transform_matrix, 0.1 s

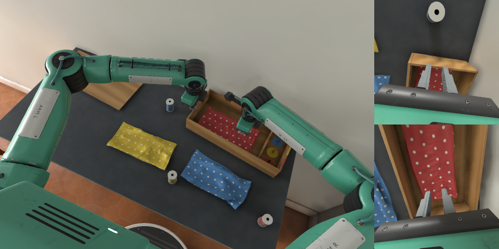R 647 -184 944, 15 -2 -99, 98 -11 15, 23. L 671 25 948, 17 -2 -99, 98 -12 17, 23. Base. Camera 134 -127 1706, 49 16 -85, 38 -92 5
right matrix: 0.109 0.982 0.152 0.647 0.994 -0.107 -0.022 -0.184 -0.005 0.153 -0.988 0.944; gripper: 0.023
left matrix: 0.125 0.977 0.170 0.671 0.992 -0.123 -0.022 0.025 -0.001 0.172 -0.985 0.948; gripper: 0.023
base: 0.000 0.000 0.000

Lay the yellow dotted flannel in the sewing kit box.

right matrix: 0.092 0.988 0.125 0.611 0.996 -0.090 -0.019 -0.150 -0.008 0.127 -0.992 0.944; gripper: 0.029
left matrix: 0.107 0.985 0.135 0.630 0.994 -0.106 -0.019 0.063 -0.005 0.136 -0.991 0.946; gripper: 0.029
